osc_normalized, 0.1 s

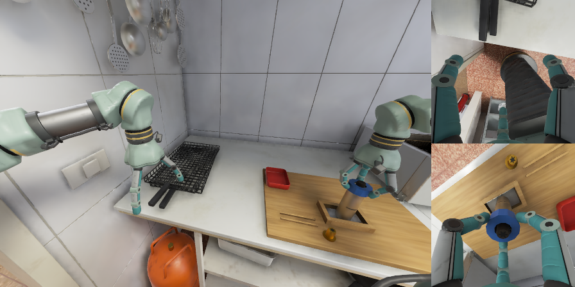R 229 -618 170, 0 0 -100, 99 -15 0, 51, tips 0 -34 146, 29 17 146, -29 17 147. L 483 -16 202, 0 0 -100, 0 -100 0, 142, tips 0 82 147, 71 -41 147, -71 -41 147. Base. Camera 108 -43 501, 81 -39 -44, -43 -90 0

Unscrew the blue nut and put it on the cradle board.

[0.002, -0.002, -0.006, 0.000, 0.000, 0.000, 0.51, 0.000, 0.000, 0.000, 0.000, 0.000, 0.000, 0.000, 0.000, 0.000, 0.000, 0.000, 0.000, 0.000, 0.000, 0.000, -1.00, 0.000, 0.000, 0.000, 0.000, 0.000, 0.000, 0.000, 0.000, 0.000, 0.000, 0.000, 0.000]
